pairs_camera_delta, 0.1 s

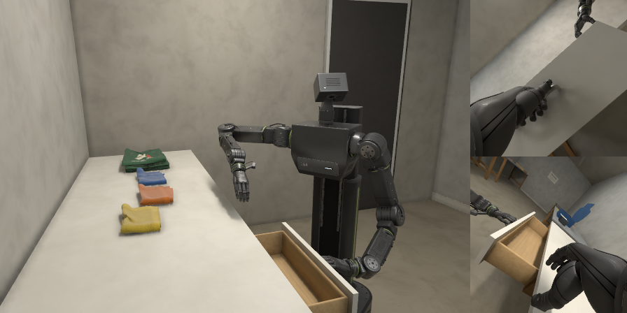R 41 176 1383, 5 100 3, 15 3 -99, 53, tips 13 7 105, 18 72 105, 3 73 105, -10 73 102, -24 75 92. L 293 424 1177, -84 54 -6, 49 81 31, 0, tips 53 -81 66, 19 -58 82, 4 -59 87, -10 -57 83, -27 -56 74. Base. Camera 1372, -2 -97 -24

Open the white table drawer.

R: position x=+0 y=+0 z=+0 grip=+1 thumb thumb_x=+0 thumb_y=+0 thumb_z=+0 index index_x=+0 index_y=+0 index_z=+0 middle middle_x=+0 middle_y=+0 middle_z=+0 ring ring_x=+0 ring_y=+0 ring_z=+0 little little_x=+0 little_y=+0 little_z=+0 | L: position x=+10 y=-1 z=+4 rotation rx=-0.3 ry=-0.9 rz=+0.5 thumb thumb_x=+0 thumb_y=+0 thumb_z=+1 index index_x=+0 index_y=+0 index_z=+0 middle middle_x=+0 middle_y=+0 middle_z=+0 ring ring_x=+0 ring_y=+0 ring_z=+0 little little_x=+1 little_y=+2 little_z=-1 | base forward=+0 left=+0 turn_left=+0.0
